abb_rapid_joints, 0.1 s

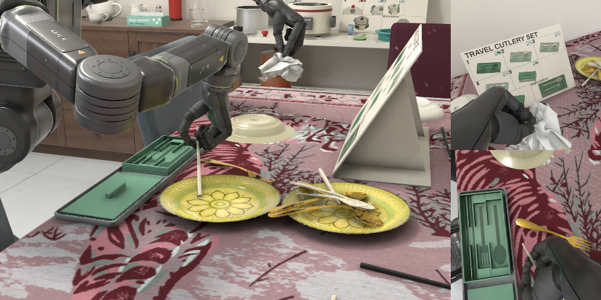R joints 69 41 -69 106 85 -98 33, 360 -155 818, -68 -21 -70, 56 46 -69, 0, tips 17 39 105, 20 51 107, 7 44 67, -10 42 60, -21 41 54. L joints 105 50 -98 91 102 -45 29, 579 154 954, -13 -40 -91, -95 31 0, 0, tips 15 -41 125, 24 -50 126, 3 -46 125, -10 -43 56, -22 -42 51. Torso joints 227. Base. Camera 479 -1302 1197, -3 95 -32, 100 3 -1
T_ROB_R: MoveAbsJ [68.6,41.5,-68.7,106.4,84.7,-97.9,32.6], vmax, fine, tool0;
T_ROB_R: g_MoveTo 0.0;
T_ROB_R: Set_thumb [17.0,38.7,105.4];
T_ROB_R: Set_index [20.0,51.0,107.1];
T_ROB_R: Set_middle [6.8,43.8,67.2];
T_ROB_R: Set_ring [-9.7,41.7,59.8];
T_ROB_R: Set_little [-21.2,40.7,54.1];
T_ROB_L: MoveAbsJ [104.6,49.6,-98.4,90.9,101.7,-44.6,28.8], vmax, fine, tool0;
T_ROB_L: g_MoveTo 0.0;
T_ROB_L: Set_thumb [14.9,-40.8,125.0];
T_ROB_L: Set_index [24.4,-50.1,125.7];
T_ROB_L: Set_middle [3.1,-46.2,125.2];
T_ROB_L: Set_ring [-10.4,-42.6,56.1];
T_ROB_L: Set_little [-21.9,-42.0,50.9];
Set_torso [227.1];
Set_base [0.0,0.0,0.0];

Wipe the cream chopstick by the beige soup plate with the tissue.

T_ROB_R: MoveAbsJ [68.5,41.6,-68.5,106.7,84.6,-97.6,32.6], vmax, fine, tool0;
T_ROB_R: Set_thumb [18.0,40.7,105.4];
T_ROB_R: Set_index [20.0,49.0,107.1];
T_ROB_R: Set_middle [6.8,43.8,67.0];
T_ROB_R: Set_ring [-9.8,41.8,59.7];
T_ROB_R: Set_little [-20.9,40.7,54.3];
T_ROB_L: MoveAbsJ [104.5,49.6,-98.5,90.9,101.7,-44.6,28.8], vmax, fine, tool0;
T_ROB_L: Set_thumb [17.2,-60.3,117.5];
T_ROB_L: Set_index [21.2,-41.2,122.2];
T_ROB_L: Set_middle [4.8,-39.2,121.0];
T_ROB_L: Set_ring [-10.1,-42.2,56.2];
T_ROB_L: Set_little [-21.4,-41.7,50.4];
Set_base [0.0,-0.1,0.0];
